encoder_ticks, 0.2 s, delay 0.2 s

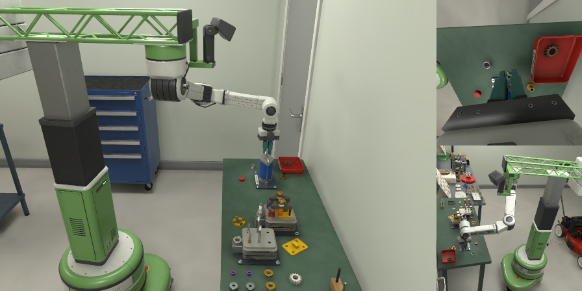R joints -89 70 95 83 -71 -83 78, 701 338 91, 0 -1 -100, 96 28 0, 13. Torso joints 557. Base. Camera 694 -1088 807, -15 89 -44, 99 17 0
1039,2840,3124,2989,1243,1100,2931,13,557,0,0,2048

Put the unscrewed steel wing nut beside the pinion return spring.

1060,2783,3150,2877,1280,1174,3084,0,557,0,0,2048
